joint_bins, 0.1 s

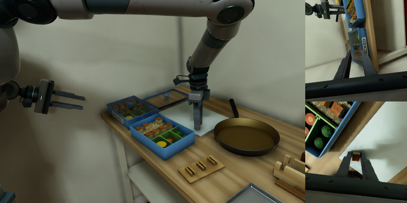R joints 41 85 -83 97 -101 49 -55, 371 -629 28, 0 0 -100, 94 -33 0, 30. L joints -7 8 -42 131 21 -59 74, 375 -139 158, 42 -79 -44, -25 37 -89, 30. Torso joints 866. Base. Camera -441 -532 512, 91 10 -41, 7 -99 -9

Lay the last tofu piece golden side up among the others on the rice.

128 128 128 128 128 128 128 53 128 128 128 128 128 128 128 60 128 128 128 128
